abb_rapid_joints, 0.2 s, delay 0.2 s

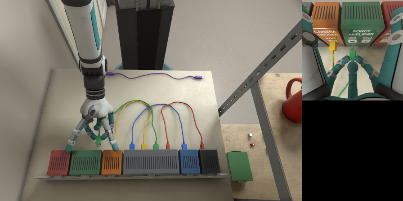R joints 37 64 111 -30 -39 148, 559 -282 64, 68 -13 -72, -68 -47 -56, 91, tips 0 -125 123, 112 -36 129, 11 10 145, 13 -17 93, -13 -6 146. Torso joints 897. Base. Camera 768 -174 756, -41 13 -90, 19 98 6
MoveAbsJ [37.4,63.8,110.8,-29.5,-39.2,148.0], vmax, fine, tool0;
g_MoveTo 90.7;
Set_thumb [0.0,-124.5,123.0];
Set_index [111.6,-36.0,129.3];
Set_middle [10.5,10.1,145.0];
Set_ring [12.7,-16.8,93.3];
Set_little [-13.0,-6.4,145.6];
Set_torso [897.0];
Set_base [0.0,0.0,0.0];

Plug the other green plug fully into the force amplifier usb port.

MoveAbsJ [37.2,64.1,110.2,-29.8,-38.9,148.2], vmax, fine, tool0;
g_MoveTo 75.7;
Set_thumb [0.0,-124.2,122.4];
Set_index [111.6,-35.9,129.4];
Set_middle [0.7,1.1,137.7];
Set_ring [12.6,-16.7,93.2];
Set_little [0.1,1.1,137.1];
Set_base [0.1,0.0,0.0];
